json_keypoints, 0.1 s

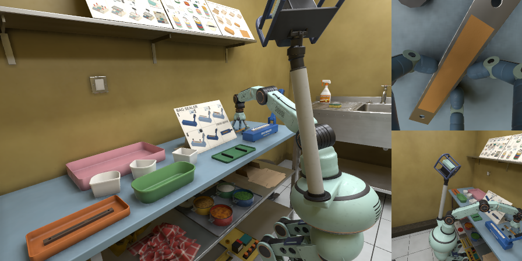R 573 -294 7, 0 1 -100, 100 -1 0, 36, tips 0 -32 133, 17 12 132, -21 13 131. Base. Camera -315 979 435, 71 -65 -25, -69 -73 -7
{"arm": {"points": [573.5, -295.3, 126.8, 545.6, -294.1, 6.8, 601.3, -294.5, 6.7], "thumb": [0.0, -31.9, 132.9], "index": [17.1, 12.1, 132.3], "middle": [-21.3, 12.9, 130.7]}, "base": [0.0, 0.0, 0.000]}

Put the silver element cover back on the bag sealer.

{"arm": {"points": [569.0, -294.3, 150.8, 548.5, -293.2, 30.8, 589.7, -293.5, 30.8], "thumb": [0.0, -27.3, 131.2], "index": [14.7, 8.2, 130.2], "middle": [-19.5, 10.8, 129.4]}, "base": [0.0, 0.2, 0.000]}
